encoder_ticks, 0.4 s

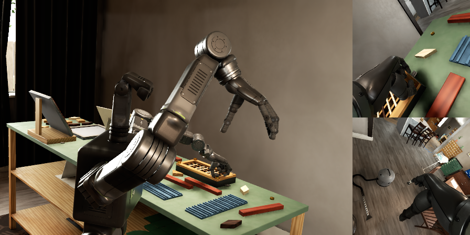R joints 136 44 -69 80 -91 115 -144, 417 -280 1361, 0 1 -100, 100 0 0, 96, tips 15 -12 123, 21 106 124, 4 106 125, -13 107 122, -28 104 102. L joints 67 107 -84 94 85 -26 15, 356 660 910, 14 5 -99, -92 -36 -15, 11, tips 15 -29 102, 17 -67 108, 7 -43 74, -10 -41 66, -21 -39 59. Torso joints 265. Base. Camera 369 -1277 1572, -13 97 -19, 99 15 7
3591,2545,1261,2953,1017,3352,415,96,15,-12,123,21,106,124,4,106,125,-13,107,122,-28,104,102,2815,3267,1096,3114,3021,1752,2221,11,15,-29,102,17,-67,108,7,-43,74,-10,-41,66,-21,-39,59,265,0,0,2048

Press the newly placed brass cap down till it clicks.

3592,2538,1259,2947,1015,3352,415,96,15,-12,123,21,106,124,4,106,125,-13,107,122,-28,104,102,2811,3263,1099,3106,3032,1752,2207,18,18,-22,111,17,-67,108,7,-43,74,-10,-41,66,-21,-39,59,264,0,0,2047
